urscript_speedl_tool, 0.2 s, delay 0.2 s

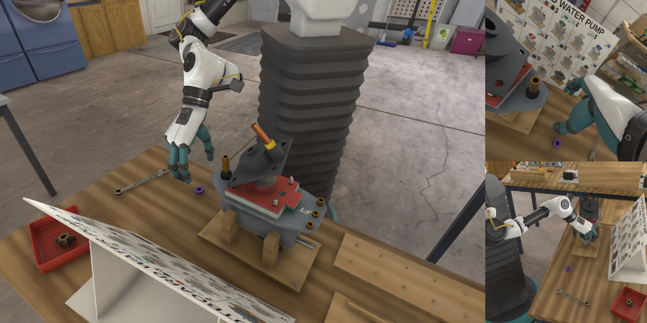R -100 390 491, 15 99 -5, -55 4 -84, 73, tips 15 3 124, 23 91 126, 6 91 125, -9 40 66, -21 39 59. Base. Camera 562, 1 61 79, 100 -1 0

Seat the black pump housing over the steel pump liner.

speedl(in_tool([0.222, -0.005, -0.125, 0.22, 0.65, -0.04]), a=5)
rq_move(62)
set_thumb([0.000, 0.000, 0.000])
set_index([0.000, 0.000, 0.000])
set_middle([0.000, 0.000, 0.000])
set_ring([0.000, 0.000, 0.000])
set_little([0.000, 0.000, 0.000])
set_base([0.000, 0.000, 0.00])
